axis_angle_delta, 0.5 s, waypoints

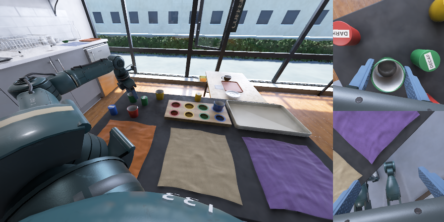R 358 -178 979, 0 0 -100, 0 -100 0, 110. L 387 612 829, 25 0 -97, -3 -100 -1, 55. Base. Head 43 39. Camera 92 58 1192, 57 53 -63, 68 -73 0

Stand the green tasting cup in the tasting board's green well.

right position: 0.0 0.0 0.0
left position: 2.2 -3.4 5.7; rotation: 0.00 -0.13 -0.99 0.7; gripper: 5.2
base: 0.0 0.0 0.0
